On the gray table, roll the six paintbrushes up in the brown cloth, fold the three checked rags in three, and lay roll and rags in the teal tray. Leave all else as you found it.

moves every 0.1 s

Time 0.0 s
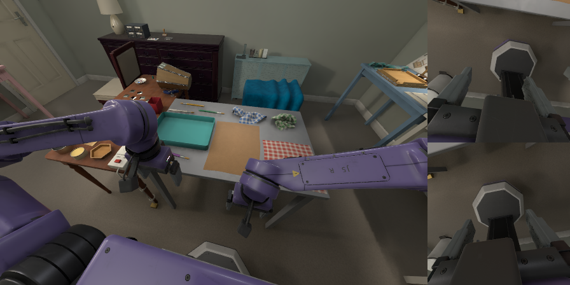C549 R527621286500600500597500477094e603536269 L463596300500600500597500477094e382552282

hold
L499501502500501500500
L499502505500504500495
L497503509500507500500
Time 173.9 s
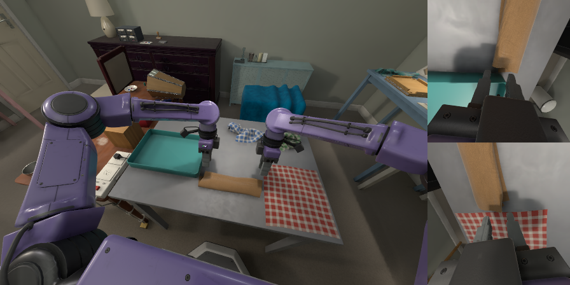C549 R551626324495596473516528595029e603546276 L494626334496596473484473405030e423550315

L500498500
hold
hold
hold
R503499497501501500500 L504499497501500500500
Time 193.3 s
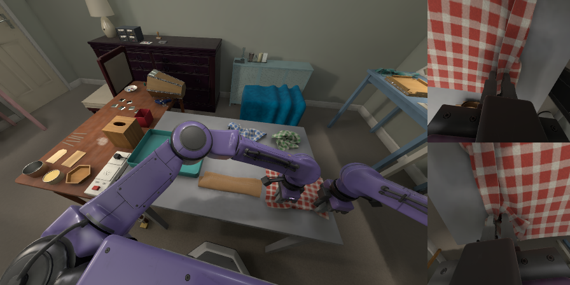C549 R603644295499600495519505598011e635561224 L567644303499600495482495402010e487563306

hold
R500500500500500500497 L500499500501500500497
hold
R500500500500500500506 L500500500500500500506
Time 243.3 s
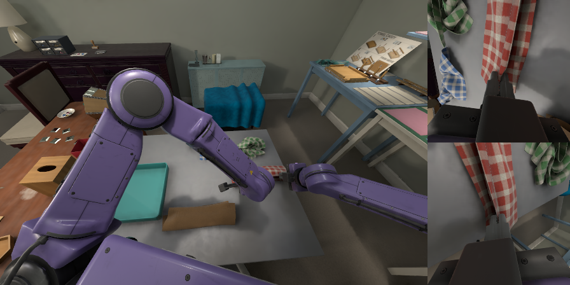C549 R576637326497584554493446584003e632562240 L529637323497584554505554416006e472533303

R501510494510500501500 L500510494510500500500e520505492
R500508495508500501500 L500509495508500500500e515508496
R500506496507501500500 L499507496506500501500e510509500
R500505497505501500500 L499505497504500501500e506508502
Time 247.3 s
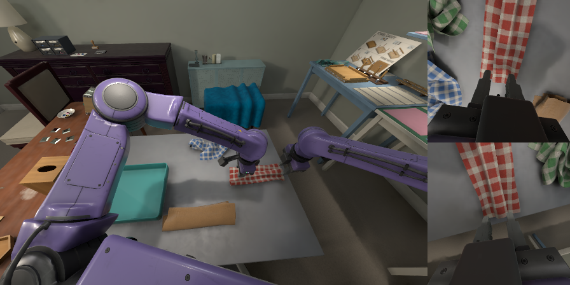C549 R576631330499599516494484598030e623551257 L529631327499599516506516402030e453542314

R499484509491500499500 L499485510492500499500e491507504
R499492516492500499500 L499493516492500499500e494512506
R499499520493500500503 L499499520493500500503e498513506
R499503519494500500500 L500503519494500500500
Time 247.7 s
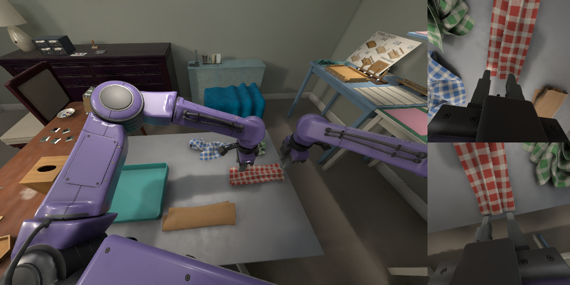C549 R576626335500600505493495600031e618549263 L529626332500600505507506400033e451545316

R500504517495500500500 L500504517495500500500
R500503513 L500503513
R499502509498500500500 L499502509498500500500
R499501505 L500501505
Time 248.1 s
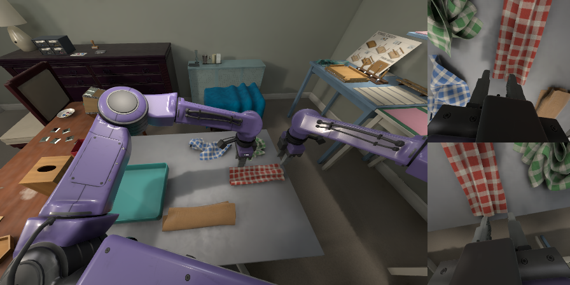C549 R576628340500600500493500600033e613550268 L529628337499600501507501400033e451548317

L500500502499500500500
hold
hold
hold
R499503500 L500503500
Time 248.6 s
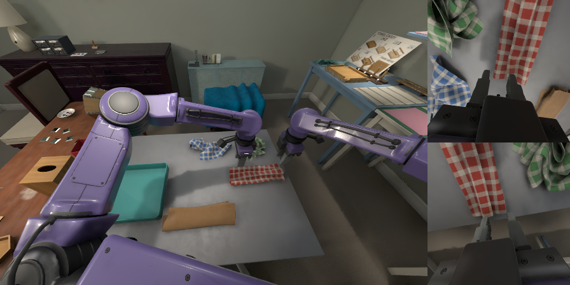C549 R575628341500600500493500600033e613550269 L529628337499600500507500400033e452549317

R499506501 L499507500
R498511501 L499512500
R497515502500499500497 L498515500500499500497
R495520502 L498519500
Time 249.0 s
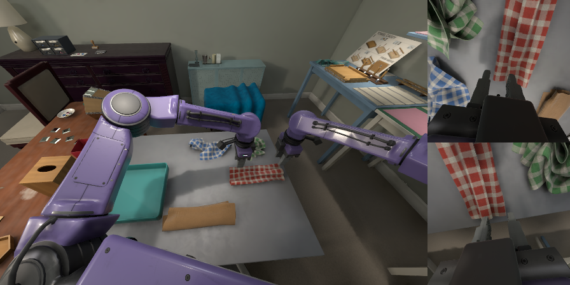C549 R575631341500600500493500600030e612551270 L529631338499600500507500400030e452550318

R495523503 L497523500500499499500e499512504
R495522503501499500500 L498523500e499513504
R496519503 L498520501500499499500e499511503
R497515502 L498515500e500508502
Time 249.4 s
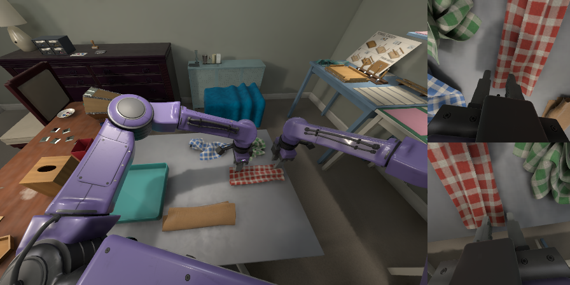C549 R573639342500600500492500600030e611554273 L528639337500600499508499400030e452554319

R498511501 L499511500e500505501
R498509501 L499509500e501504501
R499508500 L500508500e501505501
R499508500 L500508500e501505501
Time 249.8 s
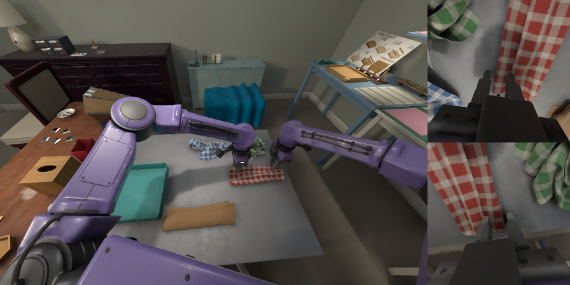C549 R572642342500600500492500600030e610556274 L528642338500600500508500400030e452556319

R500507500 L500507500e501504501
R500505500 Le501504501
R500503500 L500503500
hold
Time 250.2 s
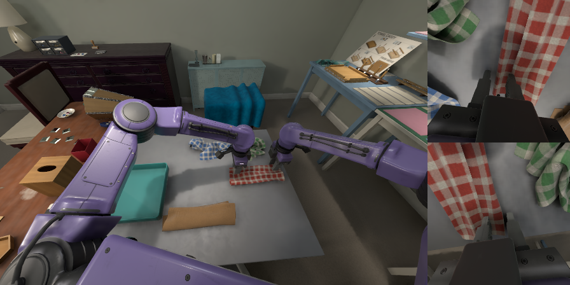C549 R572644342500600500492500600030e610557274 L528644338500600500508500400030e452557320

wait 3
R500501500 L500502500
R500502500
L500503500
R500503500500500500496 L500503500501500500496
hold
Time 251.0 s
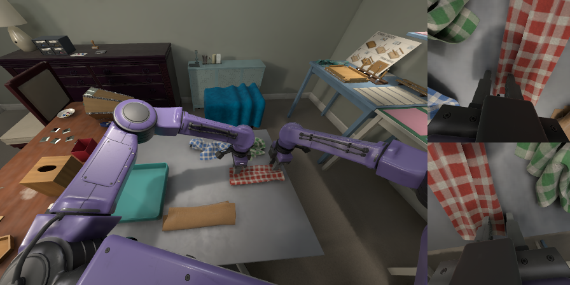C549 R572644343500600500492500600026e610557275 L528644338501600500508500400026e452557320

R500503500500500500494 L500503500500500500494
hold
hold
R500503501500500500497
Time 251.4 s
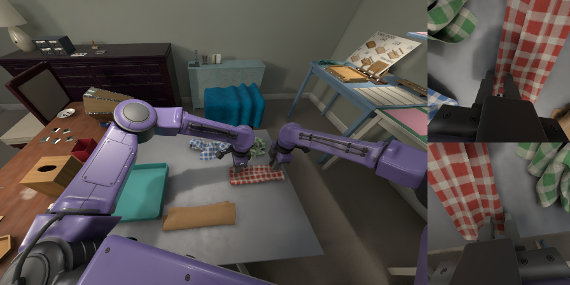C549 R572644342501600500492500600020e610557275 L528644338501600499508499400022e452557320

hold
L500504501
R500503501500500500497 L500504501501500500495
hold
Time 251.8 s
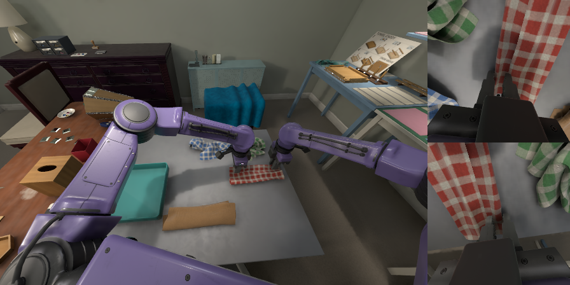C549 R572644343501600500492500600017e610557275 L528645338501600500508500400017e452557320

hold
L499503502
R500503501500500501495 L499503502500500501494
hold
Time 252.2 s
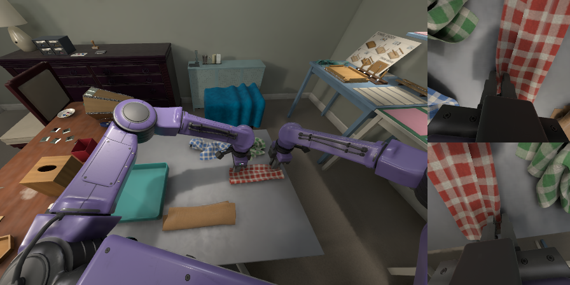C549 R572644343501600500492500600013e610557275 L528644338500600500508500400012e452557320

R501504501500500501496 L500504501500500500497
hold
R501503501500500500497 L500504501501500500497
hold
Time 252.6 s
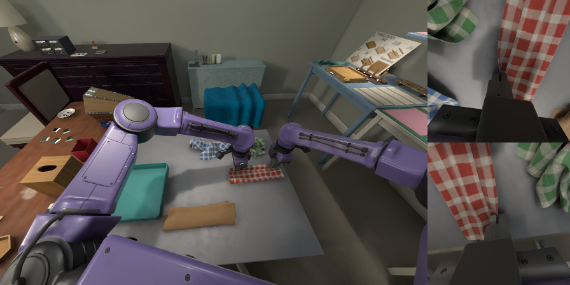C549 R572644343500600500492500600003e610557275 L528644338501600500508500400003e453557320

hold
R501504501 L500503501
hold
hold
R501503501 L500504501
hold
hold
R501504501 L500503501
hold
hold
hold
L500504501
R501503500
hold
R501504501 L500503501
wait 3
L500504501
R501503501
hold
L500503501
R501504501
hold
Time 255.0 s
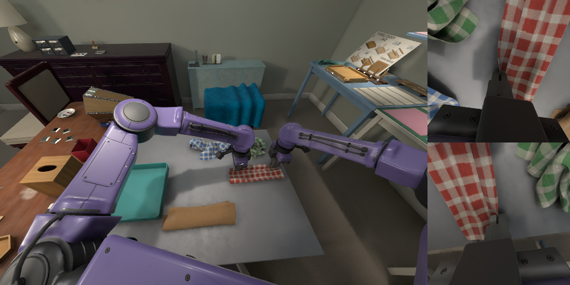C549 R572644343500600500491500600003e610557275 L528644338500600500508500400003e453557320

hold
L500504501
R501503501
hold
L500503501
R501504501
hold
hold
L500504501
R501503500
hold
R501504501 L500503501
hold
hold
hold
L500504501
hold
hold
L500503501
hold
hold
hold
L500504501
hold
hold
L500503501
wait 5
R501500499 L500500500
R501495498 L500496499
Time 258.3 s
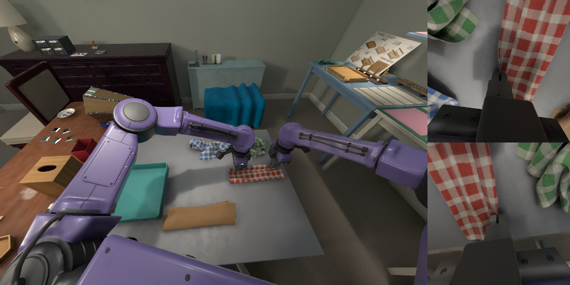C549 R572644342500600500491500600003e610557275 L528644338500600500508500400003e453557320

R501489496 L500489497
R501482494 L500482495
R500476492 L500475492500499500500
R501471491 L501471491
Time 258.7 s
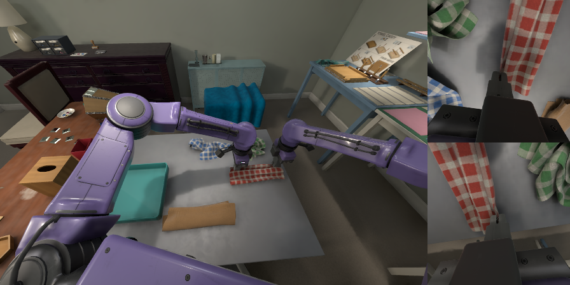C549 R573638340500600500492500600003e611554272 L528638336500600500509500400003e452553319

R501469491500499500500 L501469491e495484496
R501468490 L501468491
R501469489e508488486 L500468490
R501469488 L500469489
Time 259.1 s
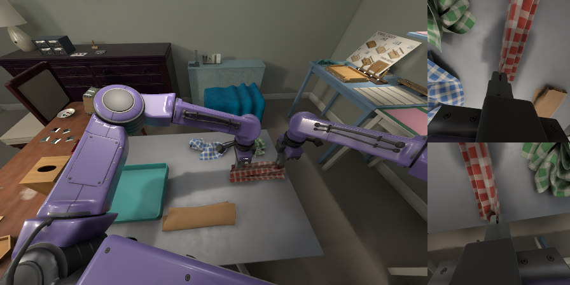C549 R573627336500600500491500600003e613548268 L528627332500600500509500400003e450547317

R501469488 L501469488
R502469487 L502470488
R502470485 L501470487
R502471484 L501471485e497486493
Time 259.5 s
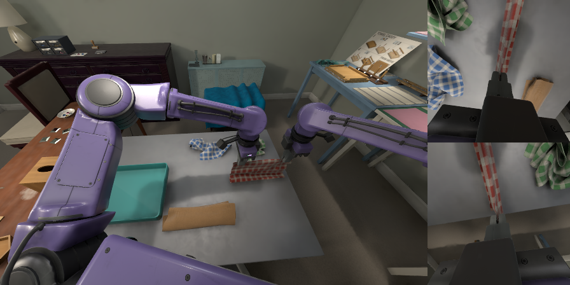C549 R574616332500600500491500600003e616543262 L528616328500600500509500400003e449540314

R501471484500501500500 L502471484
R501472484 L502471484499501500500
R502471484 L502471484
R502472482e506492483 L502471484
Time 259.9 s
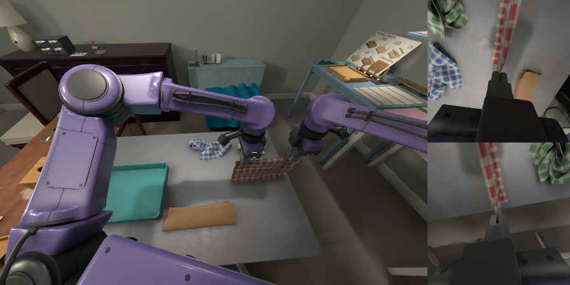C549 R574606326500600501492499600003e617539256 L529606322500600500508500400003e448535311

R502473481 L501473482
R502475479 L501475480
R502478476499501500500 L501478477500501501500e500488491
R501481474 L501481474
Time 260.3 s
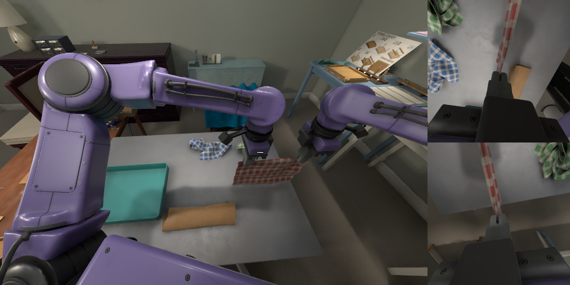C549 R575597318500600501492499600003e620536249 L530597315500600500508500400003e447529308

R501485471 L502485471
R501489469 L502489469
R501492467 L501493468
R501494467 L501494468e501491492
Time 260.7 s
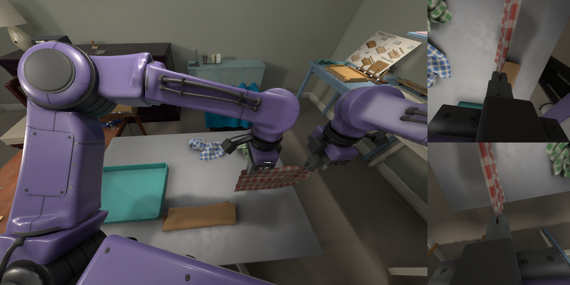C549 R575593308500600501493499600003e623536240 L530593304500600500508500400003e448525304

R501495467 L500495468e501492493
R500496468 L500496468
R500496471 L501496471
R501497475 L501496475500501500500
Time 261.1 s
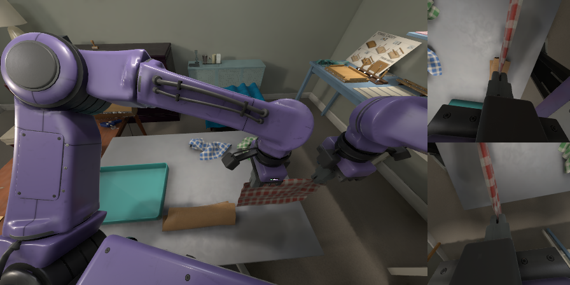C549 R576592298500600501493499600003e627538231 L531592295500600500508500400003e448522301

R501497480 L501497481
R500498486 L500498486
R500499492500501500500
Re502505499
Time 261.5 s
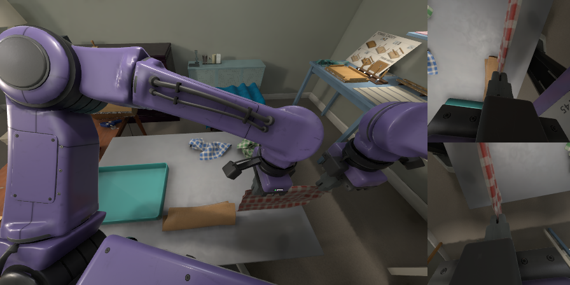C549 R576591292500600501493499600003e628540226 L531591289500600500507500400003e449520299

L500500499
R500500500499500500500
R500500500 L500500500
hold
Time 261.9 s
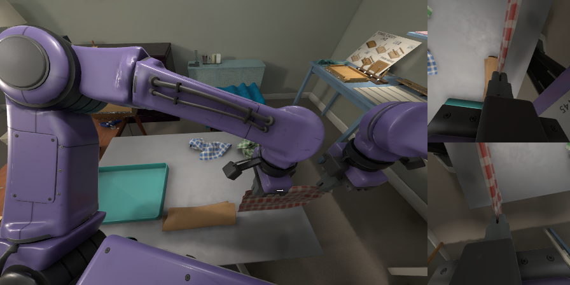C549 R576591292500600500493500600003e628541227 L531591289500600500507500400003e449520299

hold
hold
hold
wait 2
R500500502 L500500502
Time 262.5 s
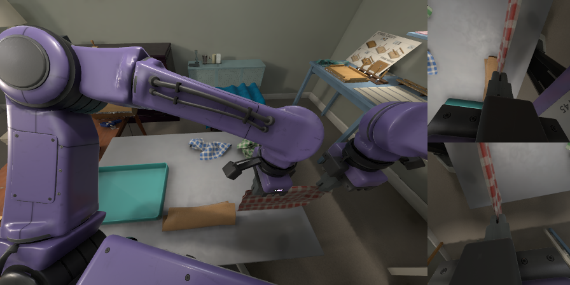C549 R576591292500600500493500600003e628541227 L531591289500600500507500400003e449520299

R500501505 L500500505
R500502509 L500501510
R500504513 L500501513
R500505517 L500501517e498507507
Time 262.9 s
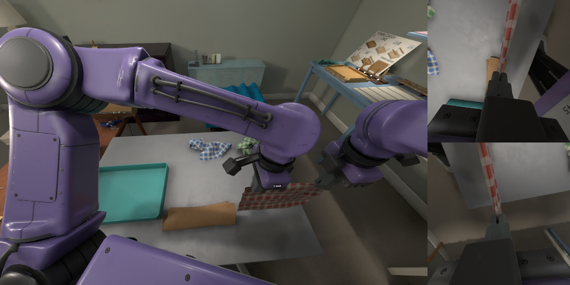C549 R576592295500600500493500600003e628540229 L531591292500600500507500400003e449521300

R500505520 L500501519
R500505521 L501501521
R500505522 L501502522
R501506522 L501502522
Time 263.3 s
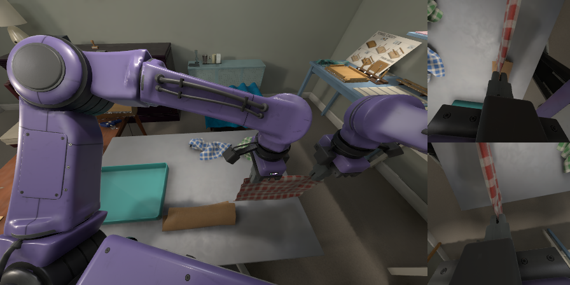C549 R576593302500600500493500600003e626538234 L531592299500600500507500400003e449523302

R501506522 L500502522
R500506521 L500501522
R500505521 L500501522
R500505522 L500501522e499509508
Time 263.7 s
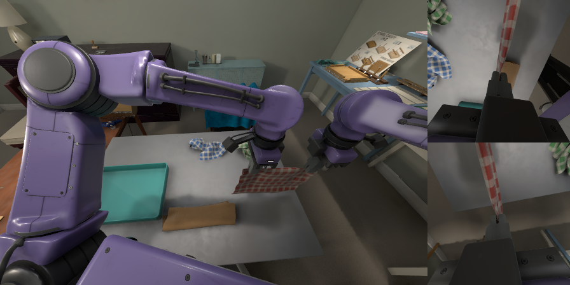C549 R576596309500600499493501600003e623537240 L531592307500600500507500400003e448525304

R501505522 L501502521
R501506522 L501502521500500499500
R501507520 L501502521
R500510514 L501506514
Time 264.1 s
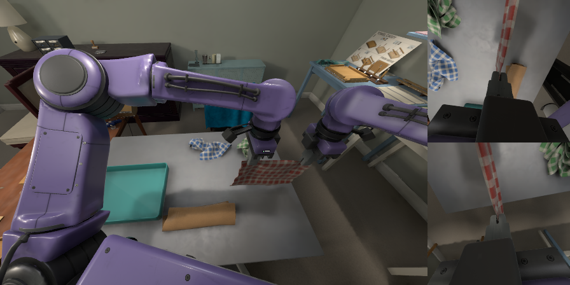C549 R576598317500600500493500600003e621536246 L531593314500600500507500400003e448528306

R501513506e502508506 L501510506
R501516497 L501515496
R501517490 L501516490
R501517486 L501517486
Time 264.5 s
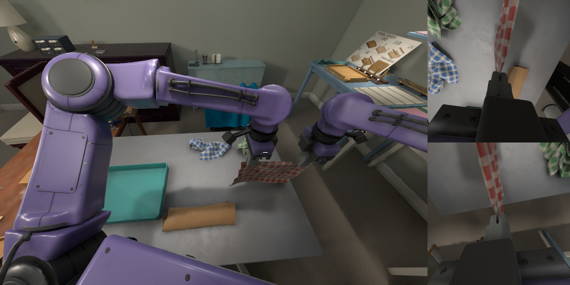C549 R577603317500600500493500600003e622539247 L532597314500600500507500400003e449529307

R501516485 L500517485
R501515485 L500517485
R501515485 L501517485
R501515485 L501516485e504504503
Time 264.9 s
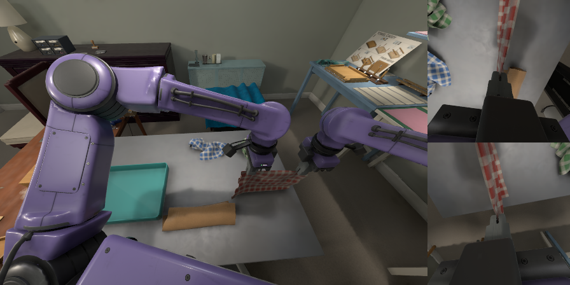C549 R577608312500600500493500600003e625541244 L532603309500600500507500400003e450530307

R501515484 L501516484e504505503
R500514485 L501516484
R500515485 L501517485
R500515485 L500517485
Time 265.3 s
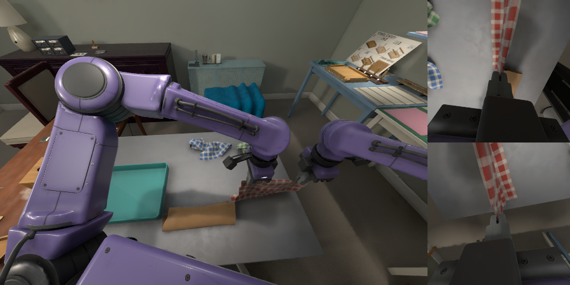C549 R577613308500600500493500600003e627544241 L533608305500600500507500400003e452531308

R501515484 L500517485
R501514484 L501516485
R501514485 L501516485
R501514485 L501516485
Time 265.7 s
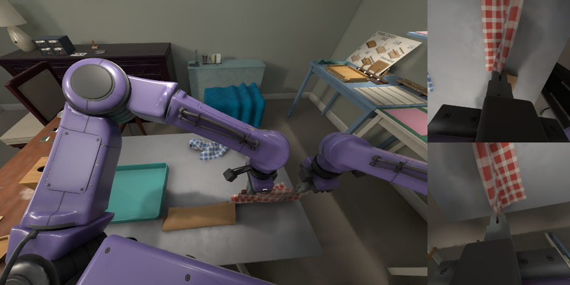C549 R578619302500600500493500600003e629547237 L533615299500600500507500400003e454531308

R501515485 L501517484e508505502
R501515485 L501517484
R501514485 L501516485
R500513486e506514491 L500514487
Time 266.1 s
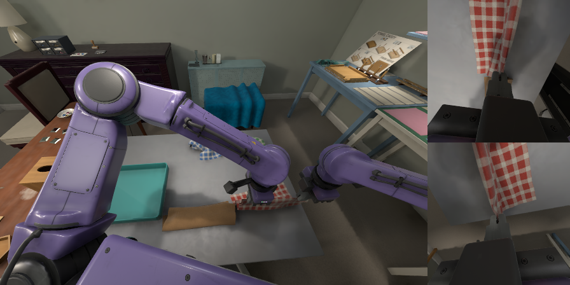C549 R578624296500600500493500600003e631551234 L533621293500600500507500400003e458533308

R500511488e506513491 L500512488
R500509491e504510494 L500509491
R501506494e503505494 L500507493
R500504496
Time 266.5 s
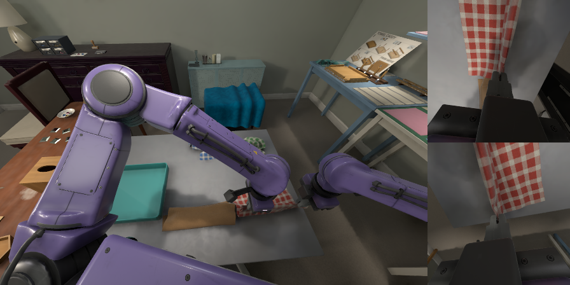C549 R578628293500600500493500600003e633555232 L533625290500600500507500400003e460534308

L500502499
hold
L500500500
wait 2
R501501499 L500501498
